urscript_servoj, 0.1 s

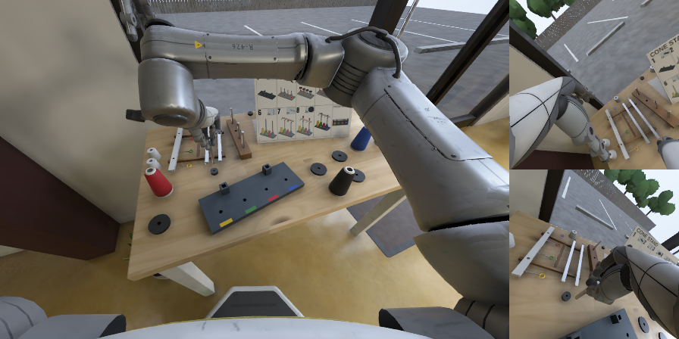R joints 101 20 -67 99 -119 105 -78, 520 128 159, 8 -1 -100, 99 -14 8, 0, tips 17 44 134, 25 57 135, 7 61 135, -11 47 60. L joints 104 70 -57 113 88 -102 75, 596 226 411, 0 -1 -100, -98 -18 0, 104, tips 9 10 133, 25 -112 135, 6 -113 135, -11 -113 131. Torso joints 579. Base. Camera 134 1 476, 67 -1 -74, -2 -100 0
servoj([1.7593, 0.3483, -1.1734, 1.7205, -2.0762, 1.8291, -1.3682]) # right
rq_move(255) # right
set_thumb([0.017, 0.044, 0.134]) # right
set_index([0.025, 0.057, 0.135]) # right
set_middle([0.007, 0.061, 0.135]) # right
set_ring([-0.011, 0.047, 0.060]) # right
servoj([1.8236, 1.2228, -0.9951, 1.9696, 1.5289, -1.7852, 1.3110]) # left
rq_move(0) # left
set_thumb([0.009, 0.010, 0.133]) # left
set_index([0.025, -0.112, 0.135]) # left
set_middle([0.006, -0.113, 0.135]) # left
set_ring([-0.011, -0.113, 0.131]) # left
set_torso([0.579])
set_base([0.000, 0.000, 0.0000])

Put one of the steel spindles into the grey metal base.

servoj([1.8809, 0.3343, -1.2680, 1.7992, -1.8995, 1.8478, -1.1216]) # right
set_thumb([0.016, 0.052, 0.131]) # right
set_index([0.024, 0.055, 0.134]) # right
set_middle([0.006, 0.054, 0.132]) # right
